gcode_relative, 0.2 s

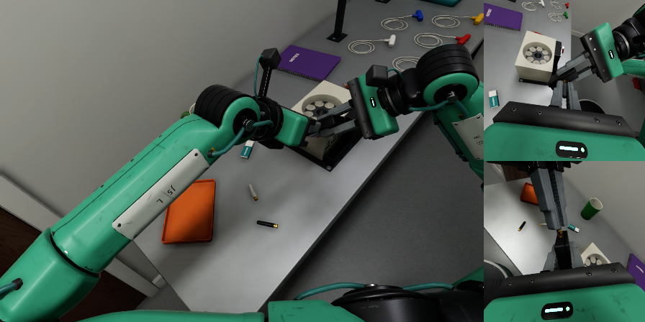R 473 224 190, 22 75 -63, 88 13 46, 21. L 447 262 223, 43 -66 -62, -75 -64 17, 9. Camera 65 348 616, 62 9 -78, -1 -99 -13

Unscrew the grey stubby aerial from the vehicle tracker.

T1 G91 G1 X0.0 Y0.0 Z0.0 A0.0 B0.0 C0.0 S0.0
T2 G91 G1 X-0.3 Y0.2 Z0.0 A-8.0 B16.7 C13.7 S0.3
